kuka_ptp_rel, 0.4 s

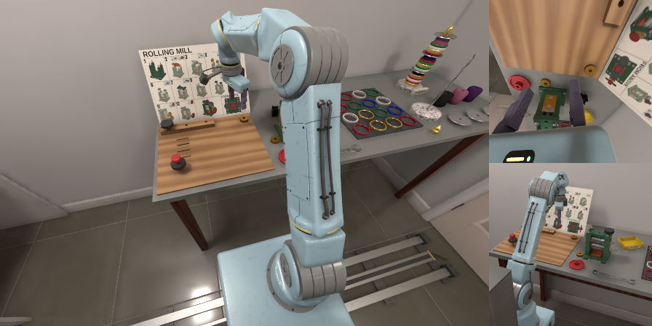R joints 5 30 18 76 -36 90 54, 611 56 184, 0 0 -100, 93 38 0, 61. Torso joints 375. Base. Camera 14 166 556, 61 -16 -78, -25 -97 0

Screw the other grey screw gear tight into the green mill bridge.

PTP_REL {A1 -3.83, A2 6.35, A3 9.31, A4 -5.56, A5 -8.08, A6 2.06, A7 -31.64}
